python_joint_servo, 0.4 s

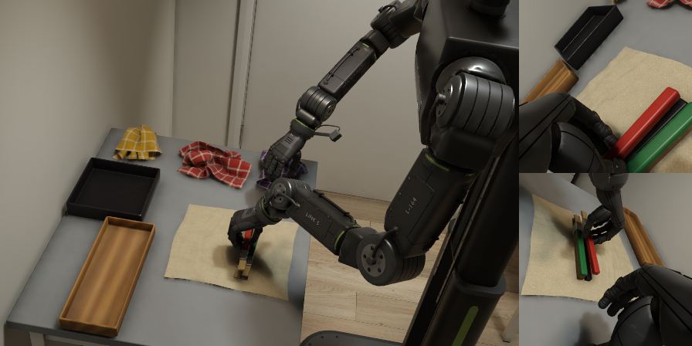R joints 18 56 -69 108 32 -28 12, 350 -164 92, 0 0 -100, 64 77 0, 39, tips 12 13 104, 18 65 106, 3 65 105, -11 66 102, -23 67 92. L joints 8 13 -51 86 -11 -57 51, 412 28 40, -6 1 -100, -99 13 6, 12, tips 13 -24 105, 18 -49 105, 4 -48 105, -10 -45 102, -24 -45 91. Torso joints 913. Base. Camera 336 1093 1111, 5 -78 -63, -98 -15 11
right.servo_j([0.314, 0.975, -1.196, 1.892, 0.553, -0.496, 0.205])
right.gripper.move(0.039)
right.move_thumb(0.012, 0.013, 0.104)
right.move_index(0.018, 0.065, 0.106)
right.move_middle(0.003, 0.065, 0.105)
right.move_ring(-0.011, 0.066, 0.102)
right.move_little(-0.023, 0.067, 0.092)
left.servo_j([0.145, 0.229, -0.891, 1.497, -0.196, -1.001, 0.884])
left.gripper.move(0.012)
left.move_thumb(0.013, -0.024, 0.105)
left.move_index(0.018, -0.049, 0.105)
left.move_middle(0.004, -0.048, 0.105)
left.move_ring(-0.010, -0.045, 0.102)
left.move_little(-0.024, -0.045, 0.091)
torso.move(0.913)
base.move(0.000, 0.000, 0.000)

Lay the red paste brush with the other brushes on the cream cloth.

right.servo_j([0.315, 0.975, -1.196, 1.891, 0.554, -0.496, 0.204])
right.move_middle(0.003, 0.066, 0.105)
left.servo_j([0.154, 0.229, -0.896, 1.471, -0.185, -0.974, 0.870])
left.gripper.move(0.000)
left.move_thumb(0.012, -0.036, 0.102)
left.move_index(0.017, -0.043, 0.103)
left.move_middle(0.003, -0.046, 0.104)
left.move_ring(-0.010, -0.042, 0.101)
left.move_little(-0.023, -0.045, 0.091)
